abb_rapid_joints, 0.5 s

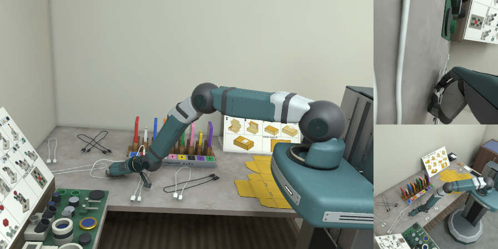R joints 35 86 66 -35 -64, 647 -436 1, 17 -78 -60, 98 19 3, 2, tips 17 35 106, 18 59 107, 7 45 64. Torso joints 767. Base. Camera 481 743 707, -9 -93 -37, -99 5 10
MoveAbsJ [34.8,86.4,66.2,-35.1,-63.8], vmax, fine, tool0;
g_MoveTo 2.0;
Set_thumb [17.0,34.8,105.6];
Set_index [18.3,58.7,107.5];
Set_middle [6.6,44.8,64.4];
Set_torso [767.4];
Set_base [0.0,0.0,0.0];

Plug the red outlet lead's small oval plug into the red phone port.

MoveAbsJ [34.8,85.3,67.3,-34.7,-63.3], vmax, fine, tool0;
g_MoveTo 0.0;
Set_thumb [20.0,55.7,93.6];
Set_index [22.3,38.7,94.5];
Set_middle [6.6,44.8,63.1];
